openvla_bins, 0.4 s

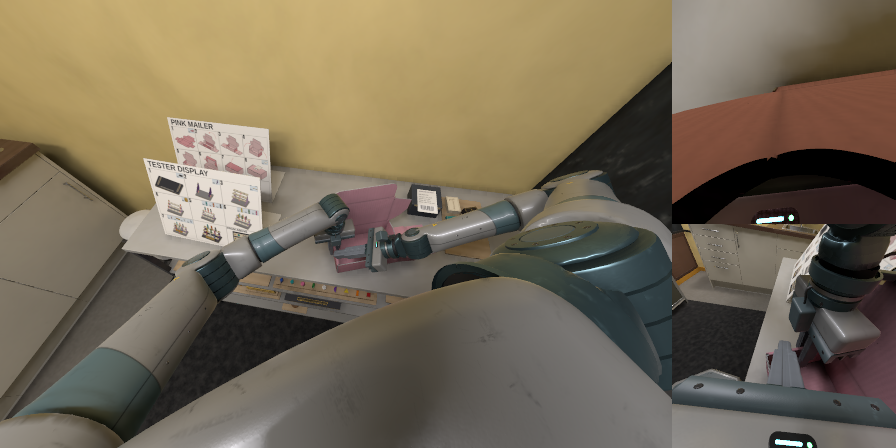R 9 103 752, -82 19 54, 16 -83 53, 0. L -7 99 837, 0 53 85, 98 -16 10, 9. Base. Head -26 57. Camera 1654, 0 -54 -84

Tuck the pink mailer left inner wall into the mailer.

131 135 140 127 139 126 0 127 134 135 128 127 127 12 128 128 128 128 128
